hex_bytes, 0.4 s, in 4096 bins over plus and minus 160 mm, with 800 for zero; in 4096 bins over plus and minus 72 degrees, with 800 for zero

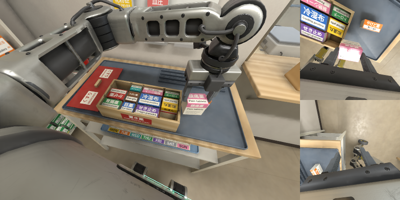R 420 254 14, 0 100 0, 3 0 -100, 62. L 151 271 223, 1 100 1, 100 -1 -5, 65. Base. Head 23 52. Camera 450, 0 79 62, 100 0 0

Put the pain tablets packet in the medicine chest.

8008008008008008006FF7AD49C85F8067F58FD700800800800800800
